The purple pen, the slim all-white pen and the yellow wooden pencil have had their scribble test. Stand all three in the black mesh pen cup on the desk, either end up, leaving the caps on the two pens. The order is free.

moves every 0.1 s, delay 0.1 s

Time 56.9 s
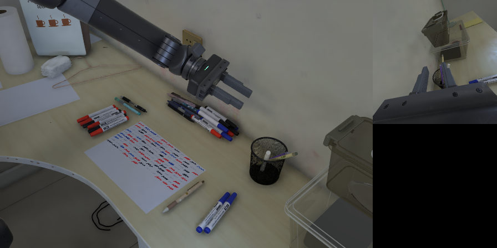C540 R531620418582529451445518419034e410544410

done
